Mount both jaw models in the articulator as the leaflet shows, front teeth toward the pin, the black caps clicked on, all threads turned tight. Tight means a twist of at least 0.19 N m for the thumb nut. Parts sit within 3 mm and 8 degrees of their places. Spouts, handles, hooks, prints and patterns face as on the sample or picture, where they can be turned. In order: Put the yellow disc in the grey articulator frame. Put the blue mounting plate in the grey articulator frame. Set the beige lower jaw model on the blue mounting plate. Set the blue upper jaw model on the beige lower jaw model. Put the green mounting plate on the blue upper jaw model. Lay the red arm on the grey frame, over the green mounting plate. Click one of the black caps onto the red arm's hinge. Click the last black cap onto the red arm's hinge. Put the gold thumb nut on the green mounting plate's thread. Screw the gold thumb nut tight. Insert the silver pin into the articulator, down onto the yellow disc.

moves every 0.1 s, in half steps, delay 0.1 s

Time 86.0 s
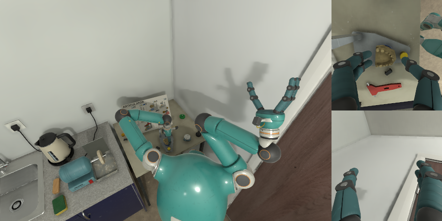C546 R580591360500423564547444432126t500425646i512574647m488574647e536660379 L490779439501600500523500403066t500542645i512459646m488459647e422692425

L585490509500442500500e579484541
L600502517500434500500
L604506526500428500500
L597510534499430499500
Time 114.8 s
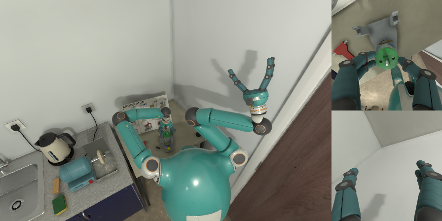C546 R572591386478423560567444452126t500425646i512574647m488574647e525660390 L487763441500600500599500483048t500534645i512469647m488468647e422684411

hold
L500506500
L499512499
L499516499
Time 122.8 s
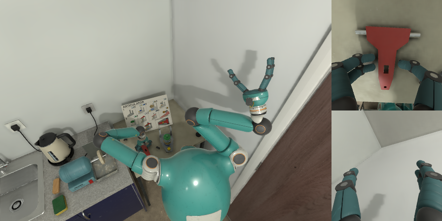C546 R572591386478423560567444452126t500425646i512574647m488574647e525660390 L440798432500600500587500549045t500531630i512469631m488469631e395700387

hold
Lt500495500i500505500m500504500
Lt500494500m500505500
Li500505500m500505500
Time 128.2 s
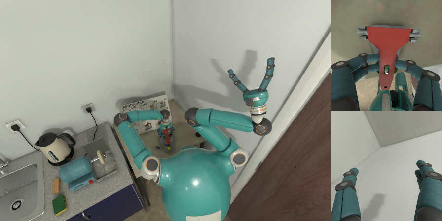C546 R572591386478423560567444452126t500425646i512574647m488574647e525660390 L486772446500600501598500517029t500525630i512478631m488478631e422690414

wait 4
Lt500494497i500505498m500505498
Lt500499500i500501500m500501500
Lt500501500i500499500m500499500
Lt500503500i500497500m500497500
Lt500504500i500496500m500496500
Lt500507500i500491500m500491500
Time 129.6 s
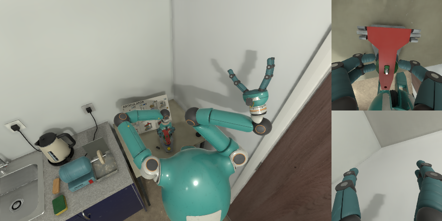C546 R572591386478423560567444452126t500425646i512574647m488574647e525660390 L486772446500600501598500517045t500532630i512469631m488469631e422690414

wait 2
L500494500
L499486499500498500500t500496500i500504500m500504499
L496480496500490500500i500501500m500502499
L488478492500478500500i500503500m500503499
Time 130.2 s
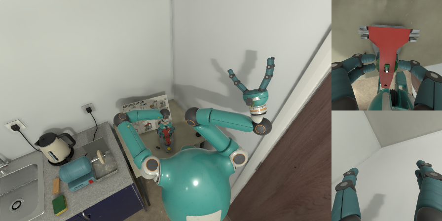C546 R572591386478423560567444452126t500425646i512574647m488574647e525660390 L486770446500600501598500519042t500530629i512471630m488471631e422689414

L481482488500462500500t500498500
L474490484499448499500t500495499i500504499m500504499
L468498478499438499500t500499500i500501500m500501500
L464504474500430500500t500501501m500500501e475486471
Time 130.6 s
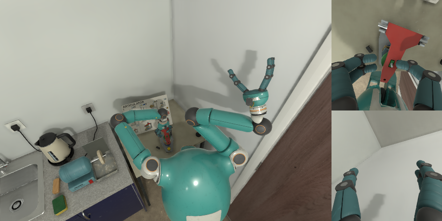C546 R572591386478423560567444452126t500425646i512574647m488574647e525660390 L480767442500600500585500553034t500526629i512474630m488474630e417686409

L464506474500428500500t500503501m500499501
L464506474500428500500
L464508474499428499500
L465508476499428499500
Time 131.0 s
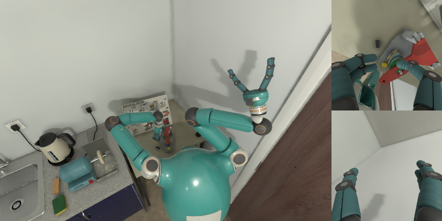C546 R572591386478423560567444452126t500425646i512574647m488574647e525660390 L472769437500600500546500589038t500528630i512473630m488473631e411685402

L468514478500436500500
L474524481500448500500e487498482
L483538486500464500500e493508496
L488548492500478500500e499518507
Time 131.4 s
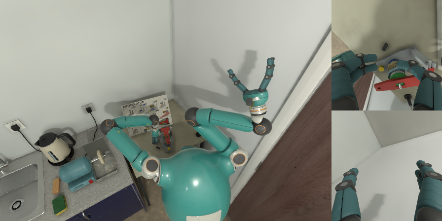C546 R572591386478423560567444452126t500425646i512574647m488574647e525660390 L467772433500600500510500599038t500528630i512473630m488473631e407685398

L496560496499488501500
L500560500500496500500
L500558500
L499546501
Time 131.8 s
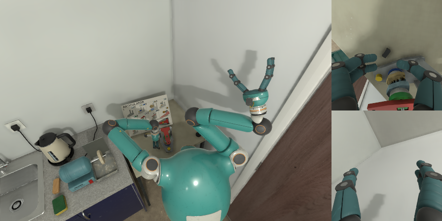C546 R572591387478423560567444452126t500425646i512574647m488574647e525660390 L466786432500600500503500600038t500528630i512473630m488473631e408691402

L500532500
L500520500
hold
hold
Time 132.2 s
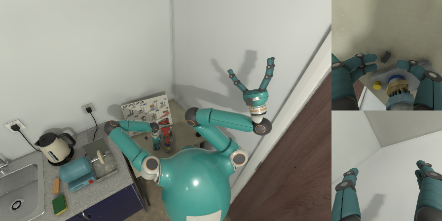C546 R572591386478423560567444452126t500425646i512574647m488574647e525660390 L466791432500600500503500600038t500528630i512473630m488473631e408694404

hold
L501506499
L501514499
L501524496
L501528496
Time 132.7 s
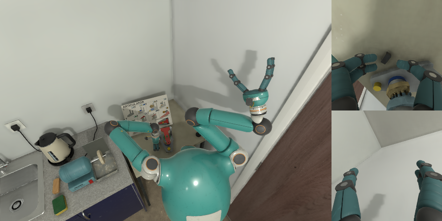C546 R572591386478423560567444452126t500425646i512574647m488574647e525660390 L466793432500600500503500600038t500528630i512473630m488473631e408696405

L501522499
L500512500
hold
hold
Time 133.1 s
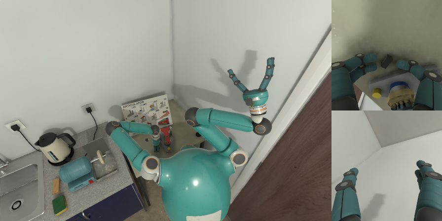C546 R572591386478423560567444452126t500425646i512574647m488574647e525660390 L466797432500600500503500600038t500528630i512473630m488473631e409698406

Lt500495500i500504500m500504500
Lt500494500i500505500m500505500
Lm500505500
Lt500497500i500505500m500505500
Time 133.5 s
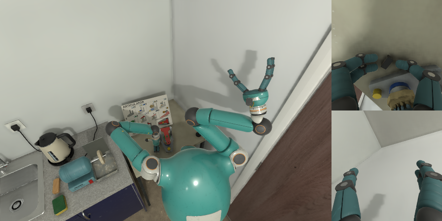C546 R572591386478423560567444452126t500425646i512574647m488574647e525660390 L466797431500600500503500600030t500524630i512476630m488476631e409698406

Lt500498500i500505500m500505500
Lm500505500
Lt500497500i500505501m500505500
Lt500497500i500504501m500505500
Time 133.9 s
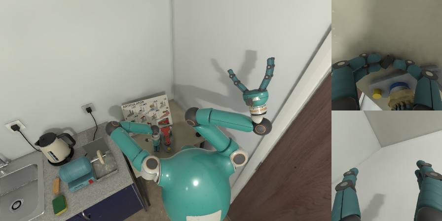C546 R572591386478423560567444452126t500425646i512574647m488574647e525660390 L466797431500600500503500600024t500522630i512481630m488481631e409698406

Lt500496500i500505500m500505500
Lt500496500i500505500m500505500
Lt500496500i500505500m500505500
Lt500496500i500505500m500505500
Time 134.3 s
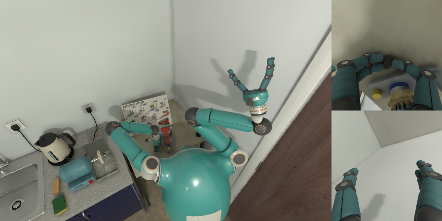C546 R572591386478423560567444452126t500425646i512574647m488574647e525660390 L466797431500600500503500600014t500518630i512486631m488487631e409698406

Lt500496500i500505500m500505500
Lt500500499i500501499m500500499
Lt500497497i500503498m500502498
hold
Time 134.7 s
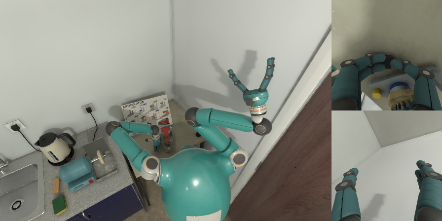C546 R572591386478423560567444452126t500425646i512574647m488574647e525660390 L466797431500600500503500600009t500516631i512489632m488490631e409698406

Lt500496498i500503499m500503499
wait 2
L500494500
L500484500
L500466500e503472491
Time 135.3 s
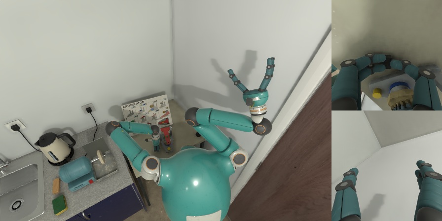C546 R572591387478423560567444452126t500425646i512574647m488574647e525660390 L466796431500600500503500600008t500515629i512490631m488490631e408697405

L501450501t500495498i500504498m500504498e500466486
L504436504499504501500
L507428507499510501500
L516424515500522500500t500494497i500505498m500506498
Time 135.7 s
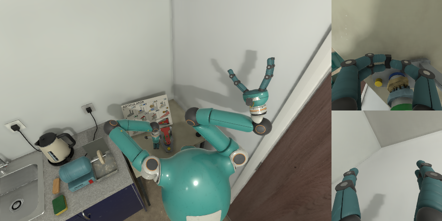C546 R572591386478423560567444452126t500425646i512574647m488574647e525660390 L467787432500600500504500600008t500515630i512490631m488490631e408691403

L528424526500536500500
L539430540500550500500t500492496i500506497m500507497
L547440549499562501500
L550452555499570501500t500491495i500507496m500508496e549484538
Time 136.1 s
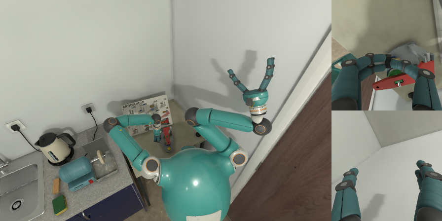C546 R572591386478423560567444452126t500425646i512574647m488574647e525660390 L472771437500600500529500596008t500515630i512490631m488491631e411685403

L553462555500572500500
L553474555500574500500t500490494i500508496
L553486555500574500500
L551500554500570500500
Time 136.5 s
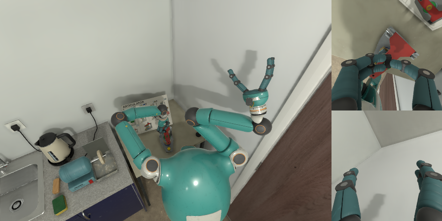C546 R572591386478423560567444452126t500425646i512574647m488574647e525660390 L485762450499600500578501563007t500515630i512491631m488491631e425685414

L547512549500564500500
L537520540500554500500
L526522530500540500500
L515518517500522500500
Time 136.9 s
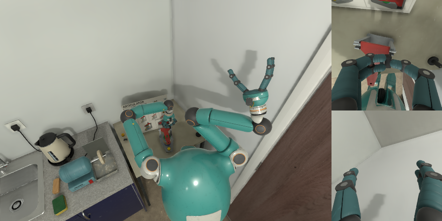C546 R572591387478423560567444452126t500425646i512574647m488574647e525660390 L493764459499600500596501528007t500515631i512491631m488491631e432689420

L507514507501510499500
hold
hold
hold
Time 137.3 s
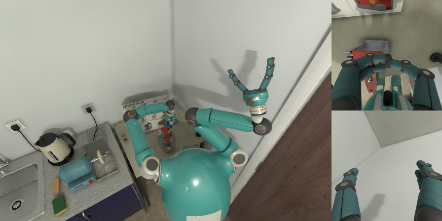C546 R572591386478423560567444452126t500425646i512574647m488574647e525660390 L495767461499600500599501517007t500515631i512491631m488491631e434692422

L497500503501500496500
L495500506501500493500
L493500504501500493500
L494500503501500493500
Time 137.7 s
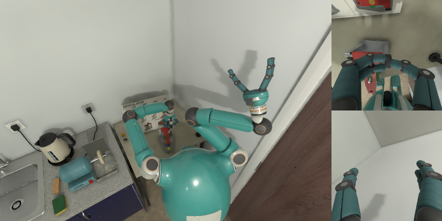C546 R572591386478423560567444452126t500425646i512574647m488574647e525660390 L495767462502600501599498517007t500515631i512491631m488491631e433692421

hold
L499500501
hold
hold
hold
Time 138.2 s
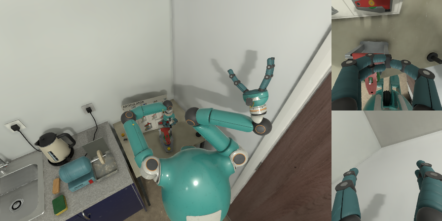C546 R572591386478423560567444452126t500425646i512574647m488574647e525660390 L494767463505600501598495517007t500515631i512491631m488491631e431693420

hold
L499502499500498500500
L499506499
L499508499
L500510500
L500510500
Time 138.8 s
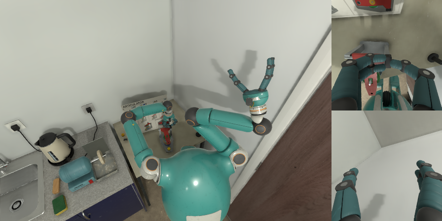C546 R572591386478423560567444452126t500425646i512574647m488574647e525660390 L494768462505600501598495518007t500515631i512491631m488491631e430694420

L500510500
L500508500e503496500
L500500500e500500500
hold
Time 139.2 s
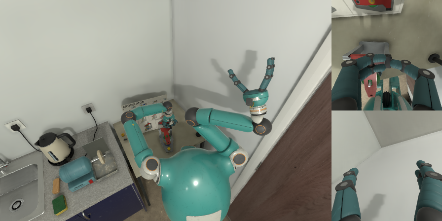C546 R572591386478423560567444452126t500425646i512574647m488574647e525660390 L494769462505600501598495518007t500515631i512491631m488491631e430694420

hold
hold
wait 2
Lt500488492i500509494m500510494
L501506501t500482488i500514492m500515491
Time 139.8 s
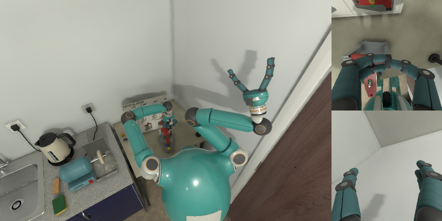C546 R572591386478423560567444452126t500425646i512574647m488574647e525660390 L494769462505600501598495518007t500515631i512491631m488491631e430694421

L501512501t500479485i500516489m500517489
L501516501i500517489
L501520501
L501526501m500518489
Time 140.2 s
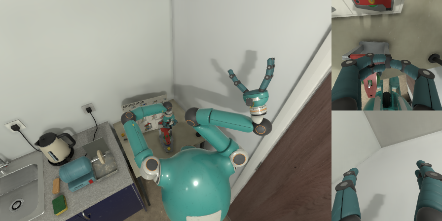C546 R572591386478423560567444452126t500425646i512574647m488574647e525660390 L494769462505600502598495518007t500515630i512490631m488490631e430694421

L501530501
hold
L501530501
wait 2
L500524500
L501518501
L501512501
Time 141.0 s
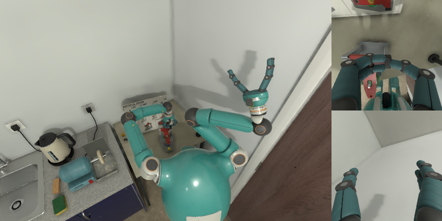C546 R572591386478423560567444452126t500425646i512574647m488574647e525660390 L494770462506600502598494518008t500515630i512490630m488490630e430695421

L501508501t500484490i500514493m500514493
L501506501t500494497i500505498m500505498
Lt500501500i500499500m500499500
Lt500503500i500498500m500498500
Lt500504500i500496500m500496500
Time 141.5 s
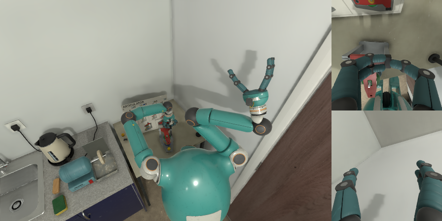C546 R572591386478423560567444452126t500425646i512574647m488574647e525660390 L494770462505600501598495518008t500515630i512490630m488490630e430695421

Lt500505500i500495500m500495500
Lt500505500i500490500m500490500
Li500492500m500492500
Li500495500m500495500
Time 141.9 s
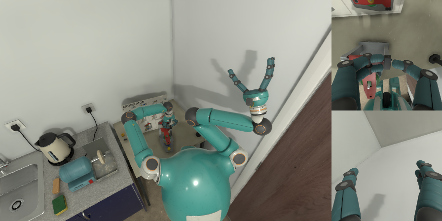C546 R572591386478423560567444452126t500425646i512574647m488574647e525660390 L494770463505600501598495518018t500520630i512485630m488485630e431695421

hold
L500502500
Lt500499500
Lt500499500
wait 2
L500496500
L497488500500498500500
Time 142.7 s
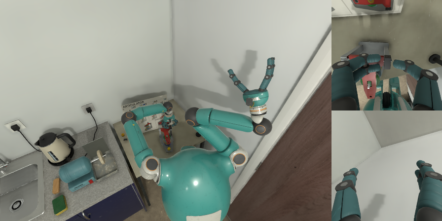C546 R572591386478423560567444452126t500425646i512574647m488574647e525660390 L494770462505600501598495518024t500521630i512480630m488480630e431695421

L484482499500494500500
L467480497500486500500
L443484493499476501500
L420490491499466501500
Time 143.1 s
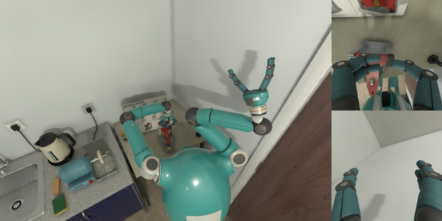C546 R572591386478423560567444452126t500425646i512574647m488574647e525660390 L489766462505600502597495525024t500521630i512480630m488480630e425692417

L402498490499456501500
L391504491499452501500e436492448
L385508491499450501500e440492444
L385508491499450501500
